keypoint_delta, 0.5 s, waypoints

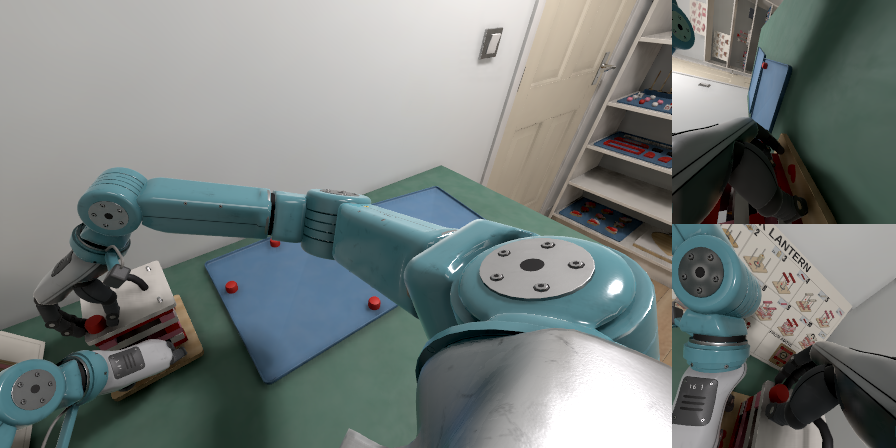R -369 418 303, 1 100 1, -97 1 -24, 28, tips 15 25 124, 24 68 125, 6 69 125. L -313 536 298, -28 86 43, -82 2 -58, 45, tips 10 -5 124, 13 -88 125, 6 -43 73. Base. Head -59 37. Camera 559, 0 60 80, 100 0 0

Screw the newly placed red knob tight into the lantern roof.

R498500503467501521530500477t500505500i500496500m500490500 L499509499500502497500503497t505500500i502501500m500500499 B500500500 E501500
